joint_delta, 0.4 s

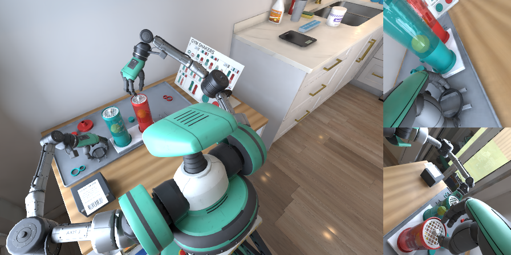R joints 130 21 -69 61 124 -97 -52, 568 -24 260, 8 4 -100, -27 96 2, 22, tips 15 28 125, 24 65 126, 6 65 125, -10 41 64, -21 39 59. L joints 111 65 -82 94 119 -73 -52, 571 238 22, 0 0 -100, -21 98 0, 61, tips 15 -9 124, 24 -86 126, 6 -85 126, -10 -40 64, -21 -39 58. Torso joints 83. Base. Camera -116 193 786, 53 -39 -75, -61 -79 -2

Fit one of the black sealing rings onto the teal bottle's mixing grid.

R504495502491499495500501t500500500i500500500m500500500r500499502l500500501 L500500500500500500500494t500498500i500502500m500503500r500499498l500499499 B500500500
